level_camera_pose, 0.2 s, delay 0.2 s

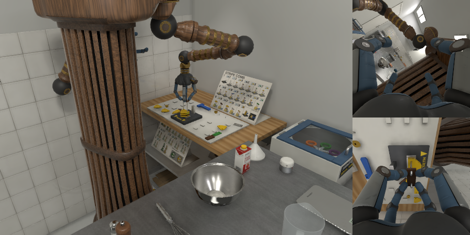R 45 687 1716, 0 100 0, -99 0 12, 37, tips 0 -28 178, 29 0 179, 1 28 178, -27 -1 178. L -258 327 1669, 66 -30 -69, 3 -90 43, 138, tips 0 79 179, 78 0 179, 0 -79 179, -78 0 179. Base. Camera 1714, -1 44 90, 100 2 0
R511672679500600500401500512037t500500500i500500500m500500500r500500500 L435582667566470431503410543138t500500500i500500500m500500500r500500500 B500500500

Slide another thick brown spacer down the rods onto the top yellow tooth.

R511687679500600500401500511021t500505498i493495497m494491496r507505496
